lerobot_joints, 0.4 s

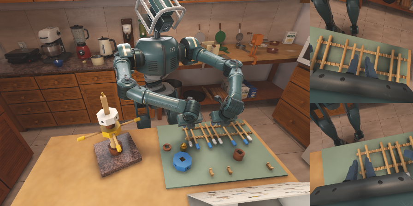R joints 85 9 -96 63 -62 88 -117, 452 17 80, -45 21 -87, 22 97 12, 21. L joints 85 21 -96 61 -76 107 -152, 485 167 77, -48 10 -87, 22 98 0, 21. Torso joints 438. Base. Camera 1004 -323 655, -79 24 -56, 31 95 -3
{"right_j1.pos": 84.9, "right_j2.pos": 9.0, "right_j3.pos": -96.1, "right_j4.pos": 63.2, "right_j5.pos": -61.9, "right_j6.pos": 87.9, "right_j7.pos": -117.3, "right_grip.pos": 19, "left_j1.pos": 85.1, "left_j2.pos": 20.9, "left_j3.pos": -96.0, "left_j4.pos": 60.8, "left_j5.pos": -76.3, "left_j6.pos": 106.9, "left_j7.pos": -151.5, "left_grip.pos": 19, "t1.pos": 438.1, "forward.pos": 0.0, "left.pos": 0.0, "turn_left.pos": 0.0}

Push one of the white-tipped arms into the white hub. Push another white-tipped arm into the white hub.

{"right_j1.pos": 83.5, "right_j2.pos": 8.5, "right_j3.pos": -96.6, "right_j4.pos": 62.2, "right_j5.pos": -62.8, "right_j6.pos": 87.2, "right_j7.pos": -118.6, "right_grip.pos": 19, "left_j1.pos": 83.8, "left_j2.pos": 20.7, "left_j3.pos": -96.4, "left_j4.pos": 60.0, "left_j5.pos": -77.2, "left_j6.pos": 105.7, "left_j7.pos": -152.3, "left_grip.pos": 19, "t1.pos": 438.0, "forward.pos": 0.0, "left.pos": -0.1, "turn_left.pos": 0.0}
